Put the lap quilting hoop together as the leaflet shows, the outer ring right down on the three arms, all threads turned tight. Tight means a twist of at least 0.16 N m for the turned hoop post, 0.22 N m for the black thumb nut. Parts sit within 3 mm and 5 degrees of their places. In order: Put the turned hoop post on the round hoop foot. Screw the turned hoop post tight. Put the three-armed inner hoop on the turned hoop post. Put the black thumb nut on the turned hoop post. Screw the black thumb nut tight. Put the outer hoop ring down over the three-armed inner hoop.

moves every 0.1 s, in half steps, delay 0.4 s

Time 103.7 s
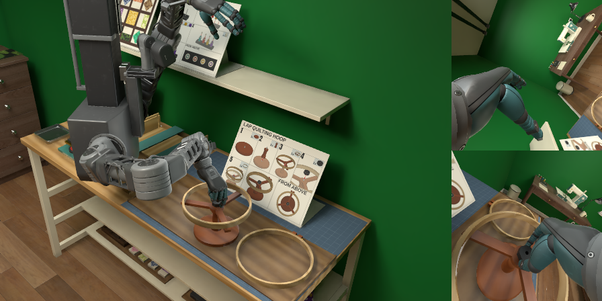C531 R501743558500600502558501419017t514525624i515569625m506545563r490543556e459673494 L505596575557582500447537577096t515512623i521394624m504394625r487393622e447627657

R500502502500556502500e488416581
R502502500500532500500e486436563
hold
R500500500
R500502500498500501500
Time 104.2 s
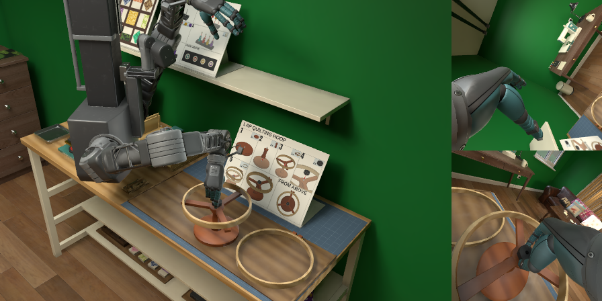C531 R501743558500600501480501402017t515526624i515570625m506545563r490543556e465659513 L505596575557582500447537577096t515512623i521394624m504394625r487393622e447627657

hold
hold
R500500500500496500500t503511497i502487497
R500500500500494500500t500502500i500498500
R500500500500492502500t500498500i500502500
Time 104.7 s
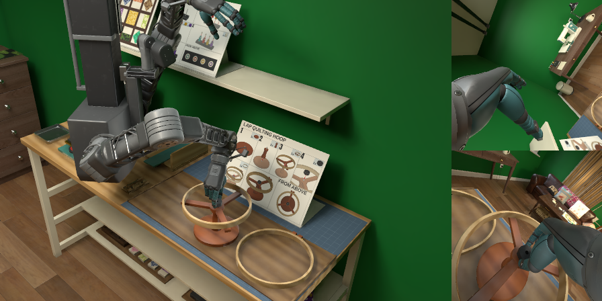C531 R501743558500600500466500406016t515526624i515570625m506545563r490543556e463650521 L505596575557582500447537577096t515512623i521394624m504394625r487393622e447627657

R502500500500490502500t500497500i500504500
R500500500500478500500t500492500i500507500m500500502r500499502
R500500500500460500500t500492500i500506500m500499506r500499505
R500500500500430500500t500495500i500503500r500498506
R500500500500404502500m500500506r500498506
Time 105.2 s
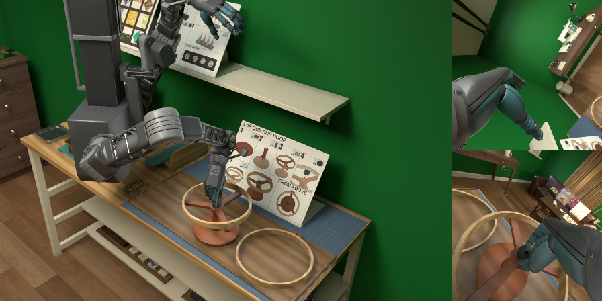C531 R501743558500600500469500405019t515524624i515571626m506545563r490543556e463650520 L505596575557582500447537577096t515512623i521394624m504394625r487393622e447627657

R498500501500390502500i500499500m500500506r500499505e469524420
R498500500500388500500e463544396
R498500500500390500500r500500502e453562383
R498498500500388500500m500500501e438582377
R498502500500388500500
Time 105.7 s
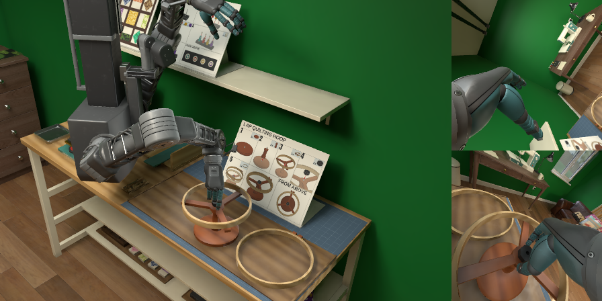C531 R501743558500600500518500402029t515517624i515578626m506544569r490540562e459649515 L505596575557582500447537577096t515512623i521394624m504394625r487393622e447627657

R500502498500390500500
R500502498500398500500
R500500498502406500500
R500500498502414500500e438546461
R502500499502420500500
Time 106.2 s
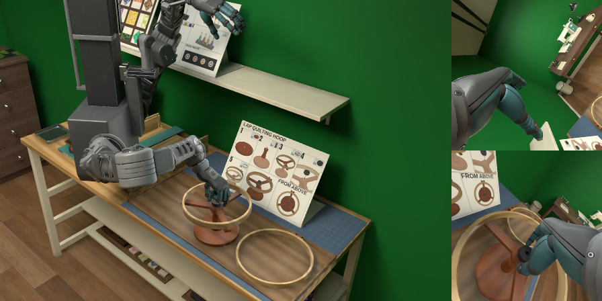C531 R501743558499600500593501464029t515517624i515577626m506543574r490540566e446666487 L505596575557582500447537577096t515512623i521394624m504394625r487393622e448627657

R502500499502424500500e475538483
R502502500501424502500e491546485
R500502500500422502500e508544494
R500500500500422500500e520538501
R500500500500418500500e533534506
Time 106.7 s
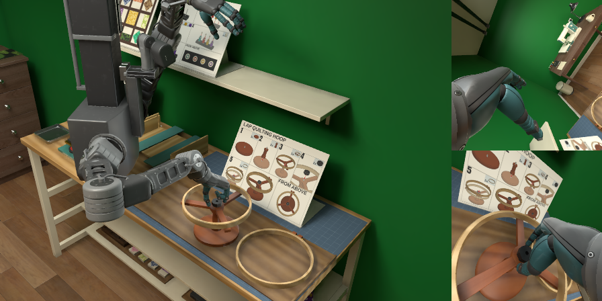C531 R501743558500600499589500545029t515517624i515577626m506543574r490540566e428679473 L505596575557582500447537577096t515512623i521394624m504394625r487393622e447627657

R500500500500408500500e550528515
R502500500500400500500
R502500500500394500500
R500500500500390502500
R500500500500388502500e589492556
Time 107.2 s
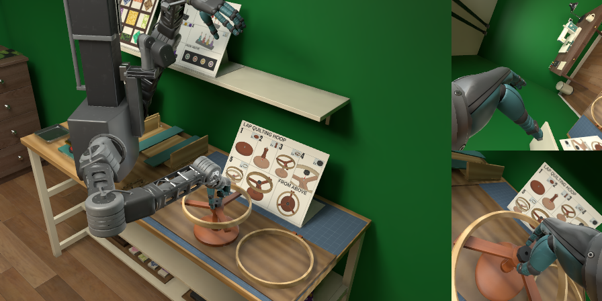C531 R501743558500600500539500592029t515517624i515577626m506543574r490540566e431689472 L505596575557582500447537577096t515512623i521394624m504394625r487393622e447627657

R502500500500386500500
R502500499498386500500e578484565
R500502498496388499500
R500500498496388499500e562486565
R500500500496388501500e550472562
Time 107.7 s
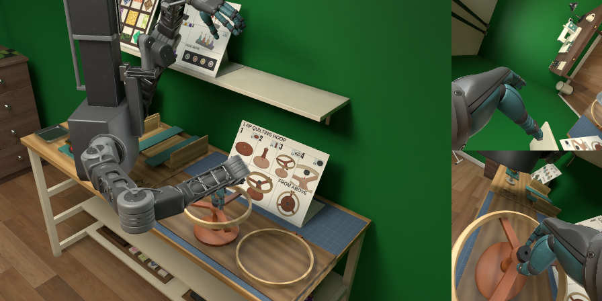C531 R501743558500600501447499585029t515517624i515577626m506543574r490540566e450692481 L505596575557582500447537577096t515512623i521394624m504394625r487393622e447627657

R502500500496386499500e538438563
R502500499496404499500e520422552
R501498496498446500500
hold
R499500498498498500500
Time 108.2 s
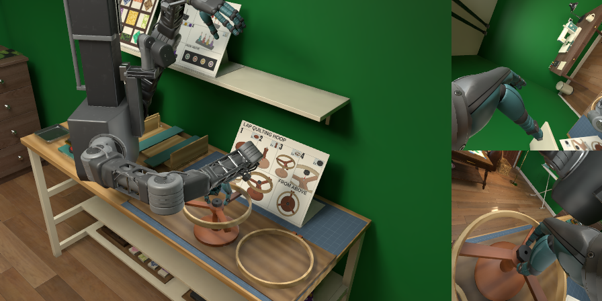C531 R501743558500600501400500499029t515517624i515577626m506543574r490540566e467688497 L505596575557582500447537577096t515512623i521394624m504394625r487393622e447627657

R500500500
Rt500505500i500494500
hold
Rt500505500i500494500
Rt500504500i500494500
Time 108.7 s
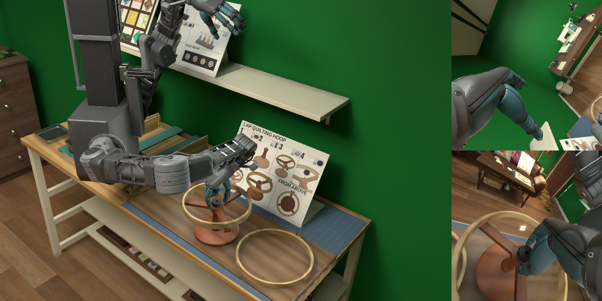C531 R501743558500600500410500456029t515517624i515577626m506543574r490540566e470678504 L505596575557582500447537577096t515512623i521394624m504394625r487393622e447627657

Rt500504500i500499500
Rt500504500
Rt500501500
Rt500505499i501490498
Rt501512497i502482496m500500497r500500497
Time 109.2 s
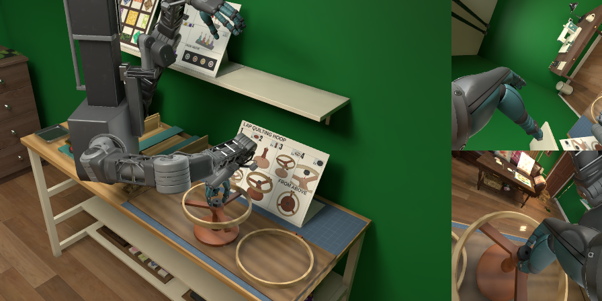C531 R501743558500600500410500456021t515522624i515572626m506543574r490540566e470678504 L505596575557582500447537577096t515512623i521394624m504394625r487393622e447627657

Rt501519494i503476493
R500500500500506500500i503478494m500500497r500500497
R502500500500520500500t501519495m500500497r500500497
R502500500500542498500t502519495m500500497e491500487
R500500500502574499500m500500497r500500497
R500502500502598499500e470506457
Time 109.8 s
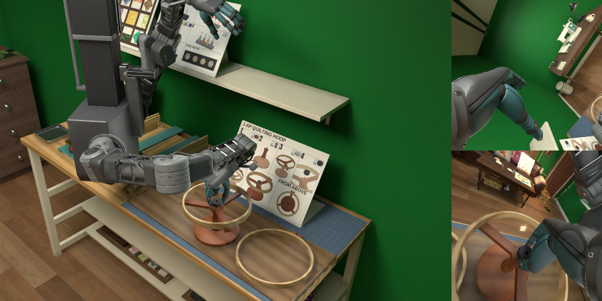C531 R501743558500600500410500456017t515525624i515569625m507544571r490540563e470678504 L505596575557582500447537577096t515512623i521394624m504394625r487393622e447627657

R502502500502606500500m500500497r500501497
R502502500500606500500e450504444
R500502500500608498500
R500502500500608498500m500501498r500501499e429504437
R500502500502608499500
